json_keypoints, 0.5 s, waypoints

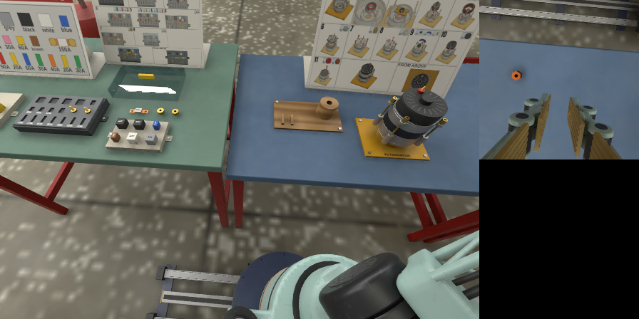R 470 -703 908, 1 2 -100, 7 100 2, 28. Base. Camera 49 214 1443, 53 3 -85, 7 -100 0
{"arm": {"points": [469.0, -705.2, 1028.0, 468.1, -726.7, 907.5, 471.3, -678.7, 908.5]}, "base": [0.0, 0.0, 0.000]}

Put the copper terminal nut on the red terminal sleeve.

{"arm": {"points": [440.1, -780.3, 981.0, 439.7, -804.9, 861.2, 440.3, -756.8, 860.9]}, "base": [0.0, -0.3, 0.000]}
